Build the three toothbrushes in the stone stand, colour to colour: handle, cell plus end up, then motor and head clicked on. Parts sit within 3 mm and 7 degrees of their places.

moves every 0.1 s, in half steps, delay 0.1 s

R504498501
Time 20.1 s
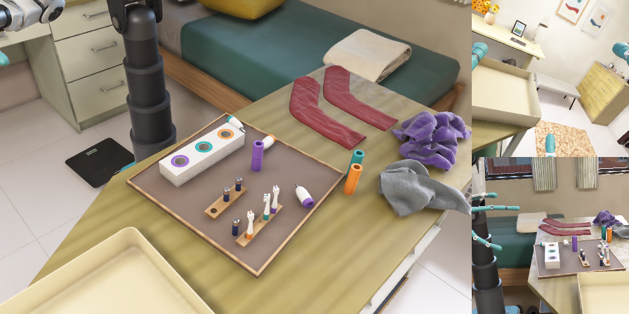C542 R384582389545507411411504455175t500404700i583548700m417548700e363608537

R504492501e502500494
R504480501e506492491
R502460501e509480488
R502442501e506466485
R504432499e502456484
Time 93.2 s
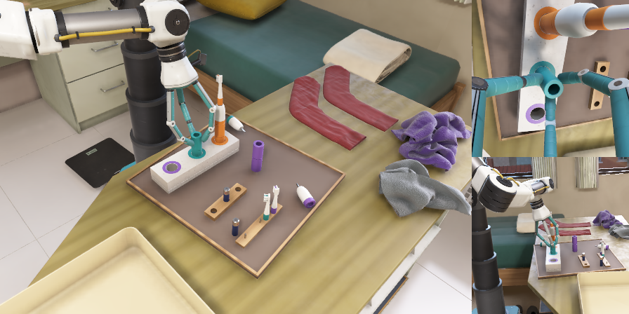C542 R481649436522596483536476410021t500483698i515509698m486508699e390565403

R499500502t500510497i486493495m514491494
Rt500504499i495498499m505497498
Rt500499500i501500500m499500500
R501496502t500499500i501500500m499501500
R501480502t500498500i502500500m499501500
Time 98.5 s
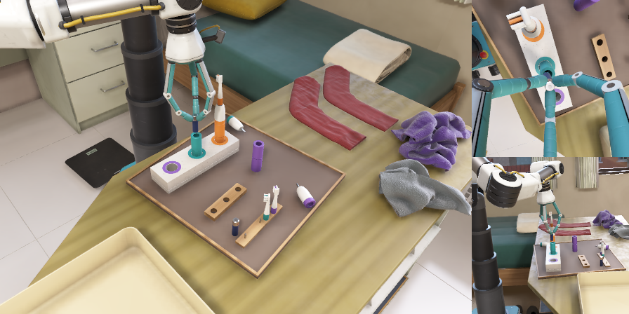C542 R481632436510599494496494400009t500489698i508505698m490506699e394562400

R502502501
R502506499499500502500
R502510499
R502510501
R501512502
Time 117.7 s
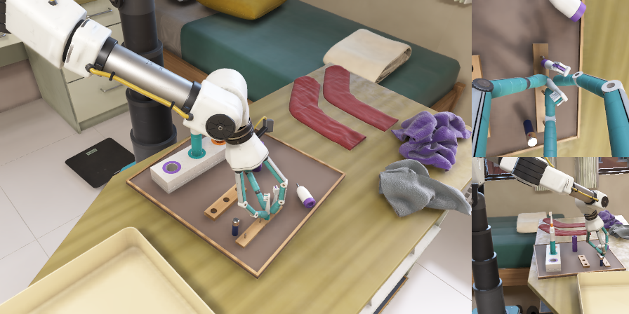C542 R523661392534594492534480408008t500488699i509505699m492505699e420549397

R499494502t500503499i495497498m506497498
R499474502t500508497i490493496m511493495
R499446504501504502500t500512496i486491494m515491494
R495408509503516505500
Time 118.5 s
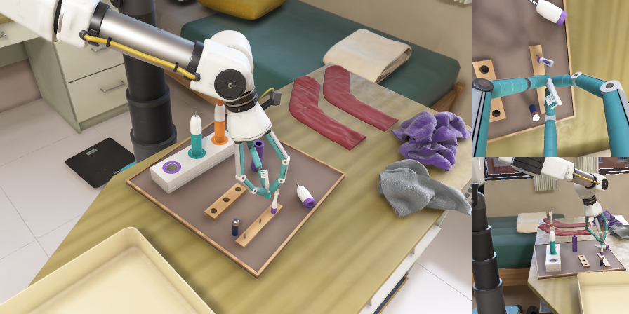C542 R521643394529595490520484403006t500489699i508504699m493504699e418541393

R435376573506548510500t500508497i490494496m510493495
R423394587506548510500t500510497i489494496m512492495
R416410597504548509500i487493495m513491494
R407428605504548509500
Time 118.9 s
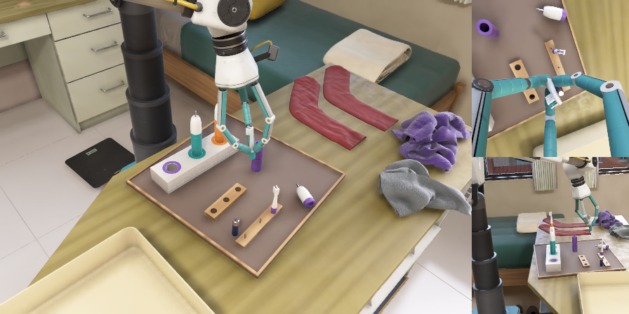C542 R510624405522597487496487401006t500489699i507504699m493504699e413529391

R402444610504548509500
R399458614502542509500t500511496
R397472613502534507500
R403488606501522504500e484496498
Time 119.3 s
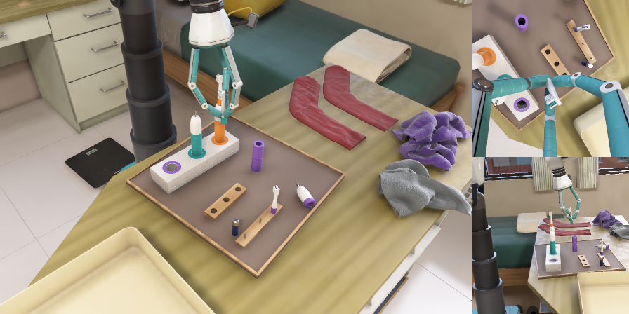C542 R495616421515598484473488404006t500489699i507504699m492504699e410525390

R415502593e487506501
R436516570
R461522545
R481518526
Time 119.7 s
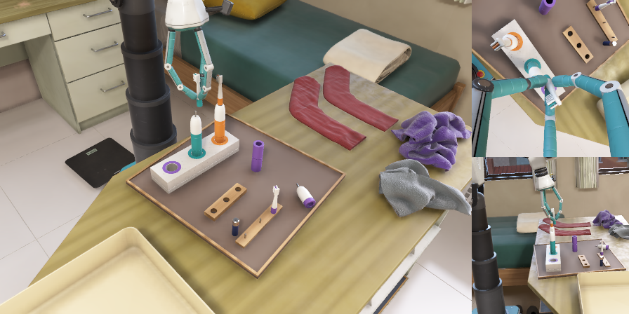C542 R482616434513598483466488407006t500489698i507504699m492504699e409525390

hold
hold
R499500504
Ri489492495m514490494
hold
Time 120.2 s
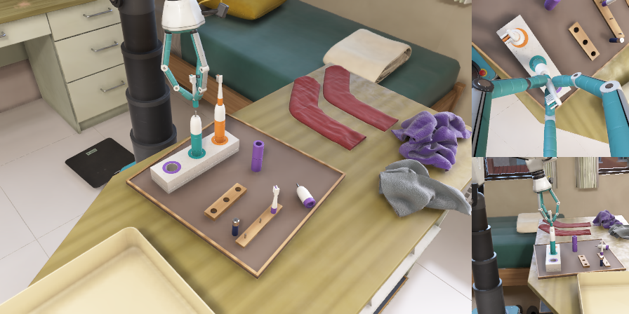C542 R481618436512598483466488407006t500489698i507504699m492504699e409527390

hold
hold
R499502502499498502500
R500506500501496504500
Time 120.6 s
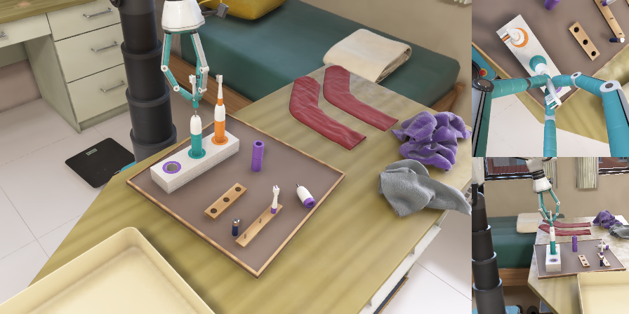C542 R481618436512598483466488407006t500489698i507504699m493504699e409527390

R500510500
R502512501499496504500
R502514501
R501516502
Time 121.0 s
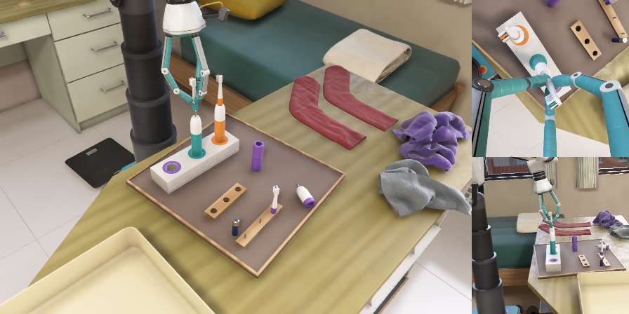C542 R480620436511598484468488406006t500489698i507504699m493504699e409527390

hold
hold
hold
hold
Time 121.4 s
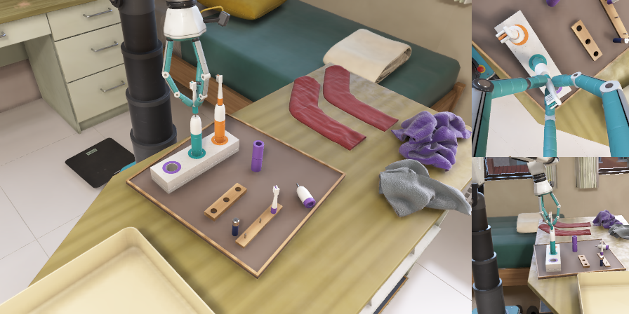C542 R481622436510598483469487406006t500489698i507504699m493504699e410528390

R499508504
R499516504
R499526504
R499532502t500510497i488493495m513489493
R501534502
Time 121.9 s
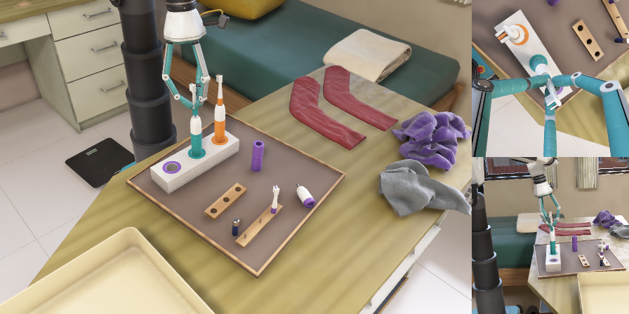C542 R480624436511598483469487406006t500489698i507504699m493504699e410529390

R499534502
R499532502i487492495m514492495
R498522499
R498510499
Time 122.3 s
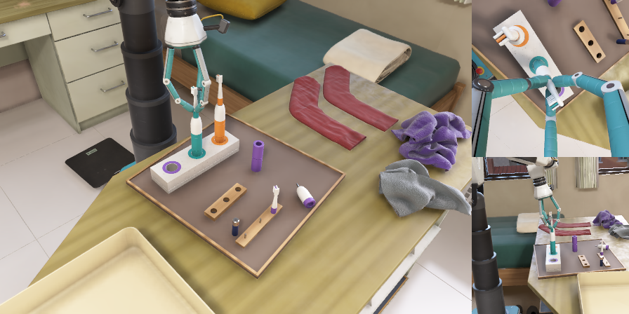C542 R481626436511598483469487406006t500490698i508505698m493505698e410531391

R496498499
R498488499
R498482501
hold
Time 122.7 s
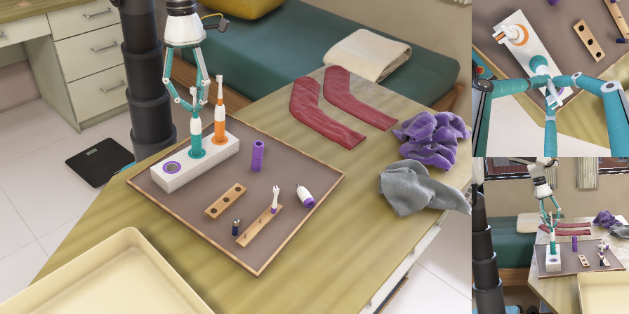C542 R481625436511598483469487406006t500489698i507504698m493505699e410531390

R499486504t500509497i489494496m512494495
Rt500507498i492496497m509495496
hold
hold
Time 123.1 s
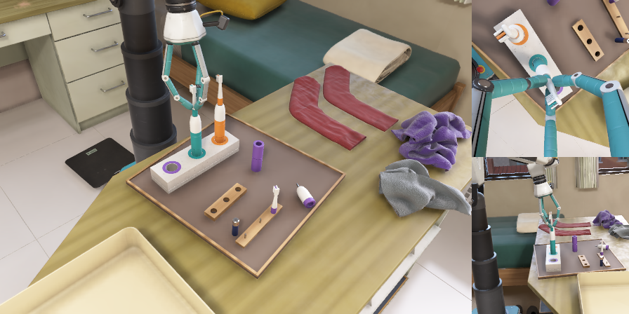C542 R480624436510598483469487406006t500489699i508505699m493505699e410530390

hold
R501506504t500504499i496497498m505497498
R501516504t500499500i500499500m501500500
R501514504i501500500m499500500
R501504502t500498500i501501500m499501500
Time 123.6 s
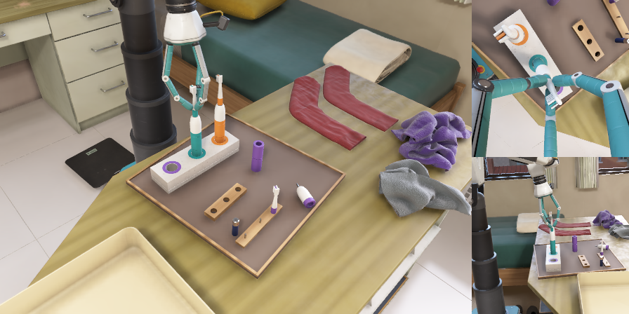C542 R480625436510598483469487406008t500488699i508505699m492505699e410530390

Rt500498500i502501500m498501500
R499494502t500497500i502502500m497501500
R499474502t500492500i508505500m491505500
R499448504t500486500i513508500m487507500e487468494
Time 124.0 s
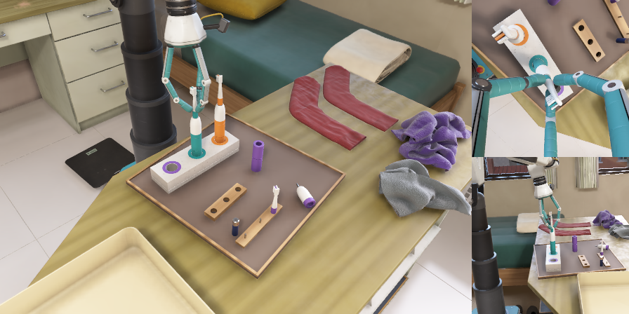C542 R481625436510598483469487406013t500485699i510506699m490506699e410531390

R501412504501504498500t500484500i515509500m485509500e483452493
R503386503503508497500t500490500i511506500e479438494
R516380502506518491500
R535392499510530486500m498501500
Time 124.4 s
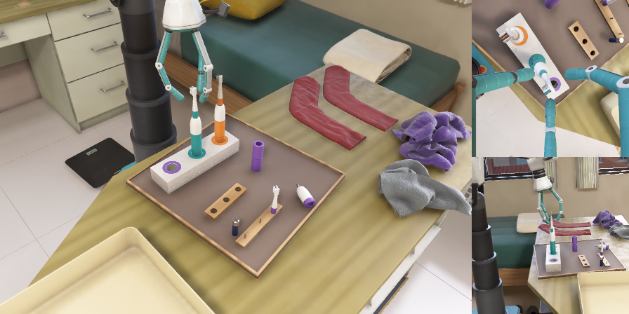C542 R481615436511598483467488406049t500468699i526515699m474515699e409525390

R563428498513540483500
R588466497513544481500
R601506496515546481500
R603536495518548480500
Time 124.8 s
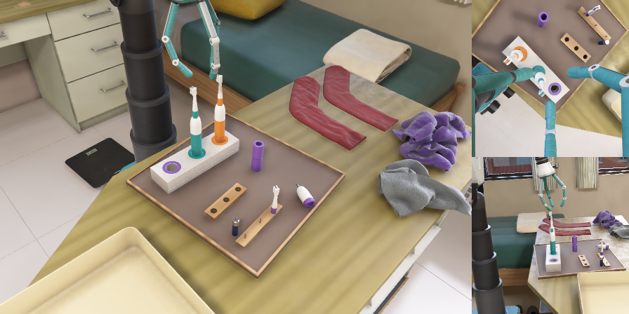C542 R488602435516598487451497413052t500468699i528516699m472516699e409520389

R595560495518548480500
R586574496518548480500
R576586496520546480500
R569594498520546480500e508568510
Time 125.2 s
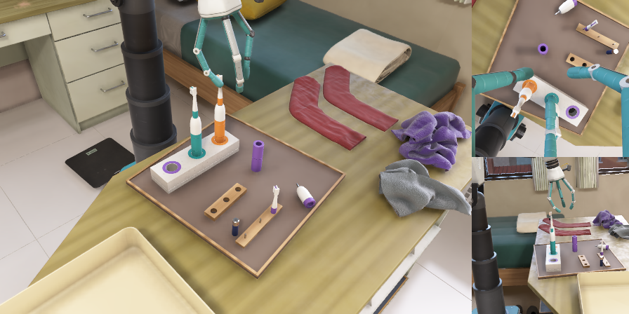C542 R504609434523597491430510429052t500468699i528516699m472516699e416527391

R557602497522546481500e499570512
R546606498522546481500
R535608499524544482500
R525606500523542483500
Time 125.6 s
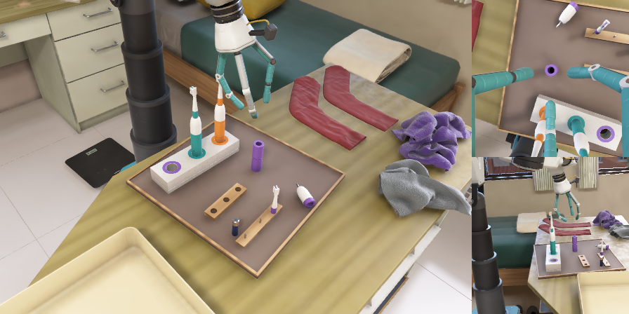C542 R515624433530595495417524450052t500468699i528516699m472516699e417538393

R512590501518534488500
R506570502513524491500
R501542502
hold
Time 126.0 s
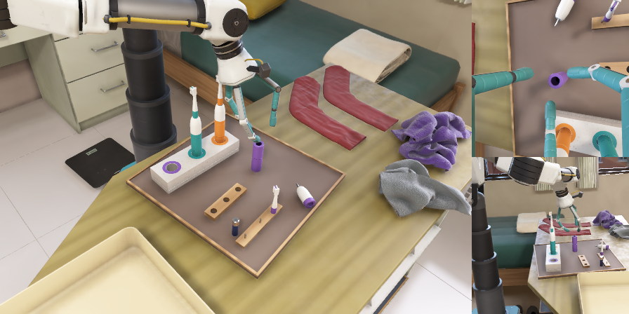C542 R518639433536593499411534470052t500468699i528516699m472516699e415549395

hold
hold
hold
R501524502t500502500i498499500m502499500
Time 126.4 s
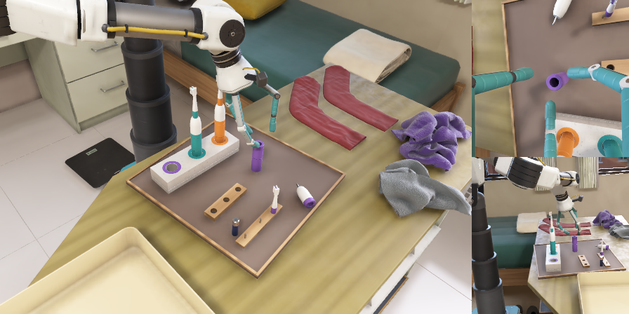C542 R518642433538593499411536473052t500468699i528516699m472516699e414550396

R501550504t500507500i493496500m507496500
R501564504t500511500i490494500m510494500
R499560504t500511500i490494500m510494500
R499540502t500506500i496497500m504497500
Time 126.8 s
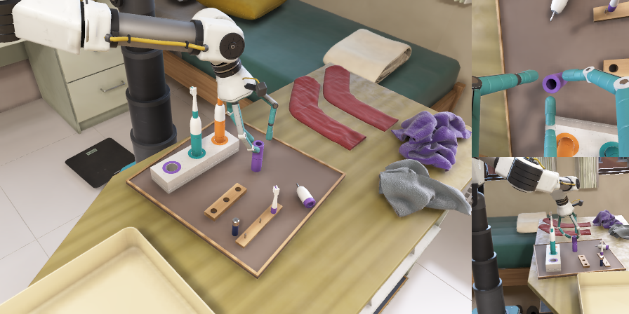C542 R518649433538593499411536473033t500477699i520512699m480512699e415553397

Rt500504499i494497498m506496498
Rt500509497i487493495m513493495
Rt500513496i483491494m517491494
hold
